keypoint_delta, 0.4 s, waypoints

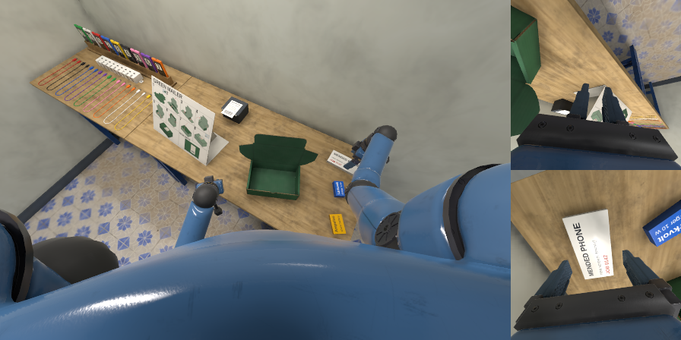R 479 807 457, -12 99 8, -56 0 -83, 94. L -182 750 303, -11 83 54, -98 0 -19, 27. Base. Camera 879, 0 90 44, 100 0 0

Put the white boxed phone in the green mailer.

R498551506502499500500499501 L500500500 B500500500
